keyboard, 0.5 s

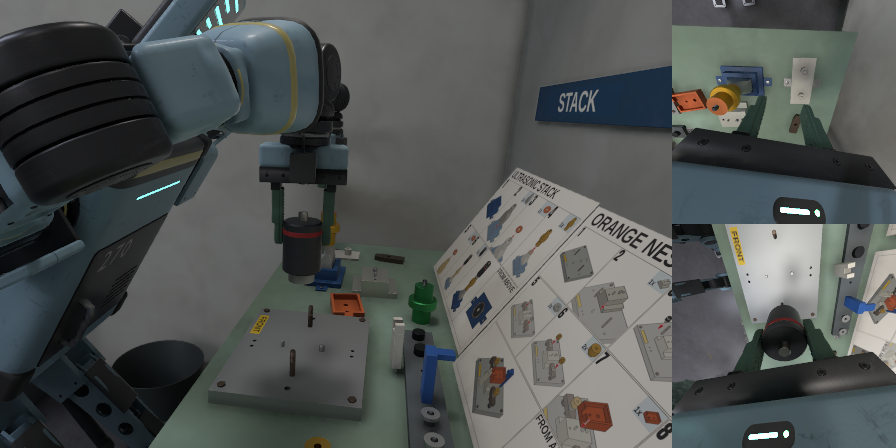R -37 166 572, 1 100 -1, 100 -1 2, 53. L -17 178 1106, -1 100 0, 31 1 95, 48. Base. Camera 393, 1 25 97, 100 -5 0

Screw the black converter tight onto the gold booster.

R> d3 r19 w104 q20 x10
